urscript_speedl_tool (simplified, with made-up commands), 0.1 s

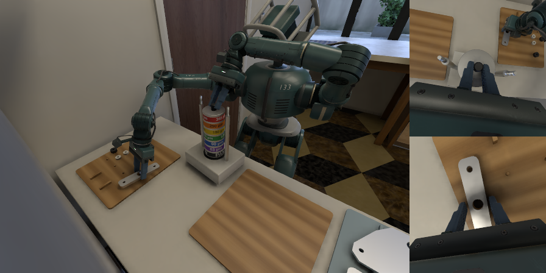R -276 545 527, -21 95 -25, -67 5 74, 45. L 22 302 597, -42 81 -40, -69 0 73, 17. Base. Camera 573, -3 59 81, 100 4 0

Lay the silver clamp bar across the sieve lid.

right: speedl(in_tool([0.000, 0.000, 0.000, 0.00, 0.00, 0.00]), a=5)
right: rq_move(198)
left: speedl(in_tool([0.000, 0.000, 0.000, 0.01, 0.02, 0.01]), a=5)
left: rq_move(180)
set_base([0.000, 0.000, 0.00])
